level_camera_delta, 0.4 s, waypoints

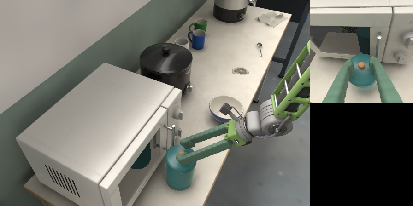R 94 771 565, -68 71 19, 26 0 97, 44. Camera 949, -1 69 72, 100 1 0

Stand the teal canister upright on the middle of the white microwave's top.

R504500499500500500553
